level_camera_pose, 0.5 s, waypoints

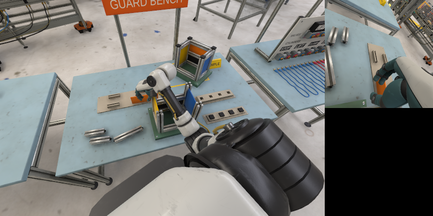R -96 554 450, -3 100 1, -95 -4 31, 23, tips 15 28 124, 23 66 125, 6 66 125, -10 41 67, -22 39 60. Base. Head -35 55. Camera 766, 0 82 57, 100 0 0
R476639363497600501405496531023t500500500i500500500m500500500r500500500l500500500 B500500500 E500500

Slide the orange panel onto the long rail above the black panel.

R467651381499600501439499579024i500501500l501500499
